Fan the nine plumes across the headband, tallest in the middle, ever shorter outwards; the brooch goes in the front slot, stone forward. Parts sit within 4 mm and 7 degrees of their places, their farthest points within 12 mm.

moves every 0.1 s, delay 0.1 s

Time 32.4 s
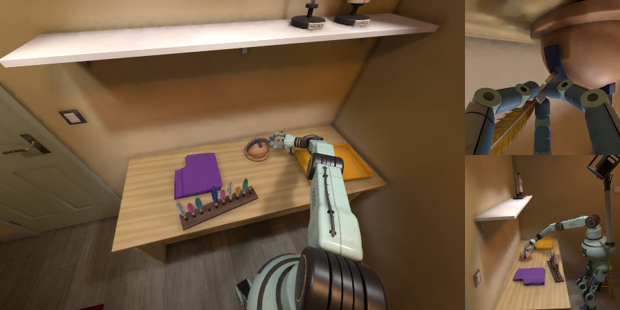C549 R565686443423538552436451441009t500487646i510506646m488507646e583622339

Rt499510495i497499498m511489493
Rt499511495i496498498m512488492
Rt499512494i495498498
Rt499512494
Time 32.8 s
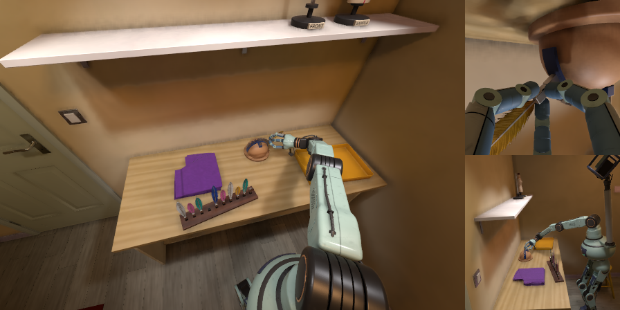C549 R565686443423537552436451440009t500487646i510506645m488506646e583624339

Rt499509496i497498498m509491494
R500500500t500503498i499500499m503497498
R501499500t500499500i501501500m499500500
Rt500498500i502501500m499500500
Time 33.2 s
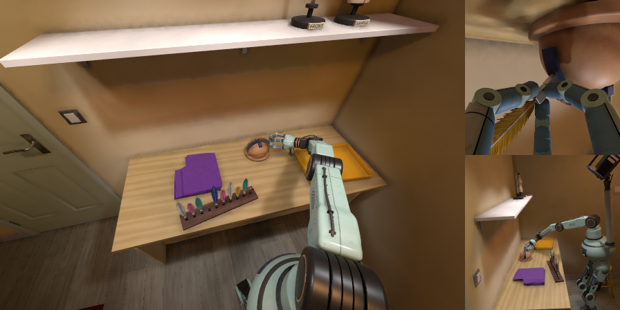C549 R565686443423537552436451440010t500487646i510506645m488507646e583623339

Rt500499500
Ri501500500
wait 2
R504498495
R507496490t500501499
